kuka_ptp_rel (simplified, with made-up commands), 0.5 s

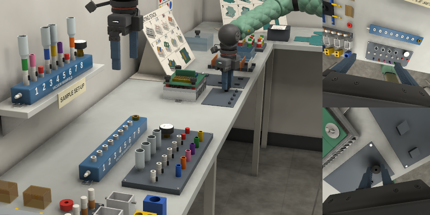R joints 89 62 -103 130 -99 80 -90, 578 -261 25, 0 0 -100, -38 -93 0, 25. L joints -21 121 21 101 118 -81 21, 693 556 329, 0 0 -100, 0 -100 0, 110. Torso joints 645. Base. Camera 195 1803 678, 29 -90 -34, -95 -31 0

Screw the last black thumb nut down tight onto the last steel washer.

R: PTP_REL {A1 2.23, A2 -0.10, A3 1.99, A4 -0.49, A5 3.11, A6 2.27, A7 -7.44}
R: GRIP(15.3)
